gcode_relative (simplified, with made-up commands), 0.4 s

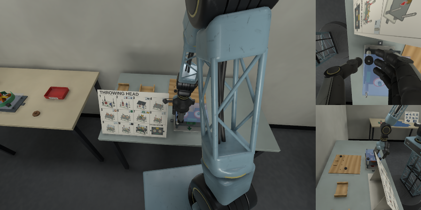R 494 7 973, 0 0 -100, 98 -18 0, 33, tips 0 -29 175, 30 26 178, 0 27 178, -30 27 178. Base. Camera 15 194 1713, 61 -8 -79, -12 -99 0

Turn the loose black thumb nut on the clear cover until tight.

G91 G1 X0.0 Y0.1 Z-1.1 A0.0 B0.0 C0.0 S26.6
M100 (thumb) 0.0 4.9 0.0
M100 (index) 0.0 -5.6 0.4
M100 (middle) 0.0 0.6 0.1
M100 (ring) 0.0 -5.2 0.0
